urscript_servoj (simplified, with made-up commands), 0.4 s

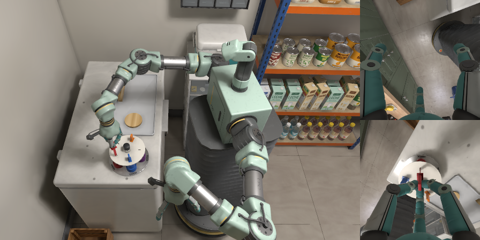R joints 102 8 -103 68 -103 98 -58, 574 -2 195, -1 5 -100, -7 -100 -5, 4, tips 0 -10 146, 9 5 146, -8 5 146. L joints 121 72 -99 122 -117 129 -85, 359 362 289, 0 0 -100, 0 -100 0, 142, tips 0 82 147, 71 -41 147, -71 -41 147. Torso joints 411. Base. Camera 455 731 1275, -15 -59 -79, -98 21 3
right: servoj([1.7800, 0.1319, -1.8015, 1.1822, -1.7938, 1.7125, -1.0174])
right: rq_move(248)
right: set_thumb([0.000, -0.010, 0.146])
right: set_index([0.009, 0.005, 0.146])
right: set_middle([-0.008, 0.005, 0.146])
left: servoj([2.1195, 1.2484, -1.7197, 2.1257, -2.0348, 2.2495, -1.4751])
left: rq_move(0)
left: set_thumb([0.000, 0.082, 0.147])
left: set_index([0.071, -0.041, 0.147])
left: set_middle([-0.071, -0.041, 0.147])
set_torso([0.411])
set_base([0.000, 0.000, 0.0000])

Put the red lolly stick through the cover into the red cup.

right: servoj([1.7653, 0.1311, -1.8038, 1.1858, -1.7998, 1.6971, -1.0061])
right: rq_move(255)
right: set_thumb([0.001, 0.001, 0.140])
right: set_index([-0.002, -0.005, 0.139])
right: set_middle([0.002, -0.002, 0.140])
set_base([0.000, 0.000, -0.0001])
